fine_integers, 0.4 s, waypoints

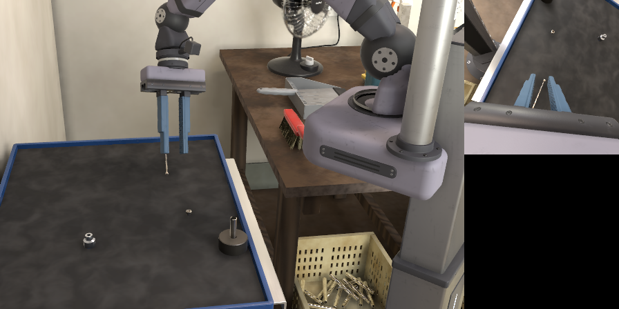R 414 205 55, -33 39 -86, 52 83 18, 30. Camera -334 1076 634, 51 -73 -46, -81 -58 3
41390,20523,5483,-6742,-25810,-4220,3019

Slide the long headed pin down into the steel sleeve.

44257,18926,3669,-10820,-24710,-2595,3019
